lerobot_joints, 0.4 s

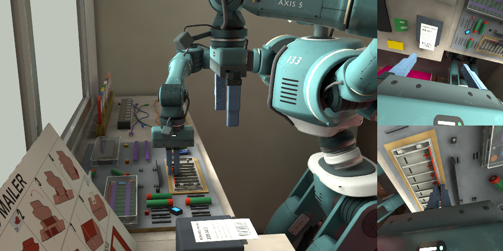R joints 94 7 -103 87 -85 78 -11, 437 38 36, 0 0 -100, 100 0 0, 6. L joints -6 120 25 105 123 -97 26, 360 381 285, 0 0 -100, 0 -100 0, 110. Torso joints 362. Base. Camera 517 1170 485, -10 -96 -27, -99 11 0
{"right_j1.pos": 94.3, "right_j2.pos": 6.8, "right_j3.pos": -103.0, "right_j4.pos": 86.6, "right_j5.pos": -85.0, "right_j6.pos": 77.7, "right_j7.pos": -11.2, "right_grip.pos": 5, "left_j1.pos": -6.4, "left_j2.pos": 119.7, "left_j3.pos": 24.9, "left_j4.pos": 105.3, "left_j5.pos": 123.2, "left_j6.pos": -97.1, "left_j7.pos": 25.8, "left_grip.pos": 100, "t1.pos": 362.1, "forward.pos": 0.0, "left.pos": 0.0, "turn_left.pos": 0.0}

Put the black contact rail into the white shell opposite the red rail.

{"right_j1.pos": 94.8, "right_j2.pos": 6.9, "right_j3.pos": -102.6, "right_j4.pos": 86.8, "right_j5.pos": -84.6, "right_j6.pos": 78.2, "right_j7.pos": -11.2, "right_grip.pos": 10, "left_j1.pos": -6.3, "left_j2.pos": 119.7, "left_j3.pos": 24.9, "left_j4.pos": 105.3, "left_j5.pos": 123.2, "left_j6.pos": -97.1, "left_j7.pos": 25.8, "left_grip.pos": 100, "t1.pos": 362.2, "forward.pos": 0.0, "left.pos": 0.0, "turn_left.pos": 0.0}
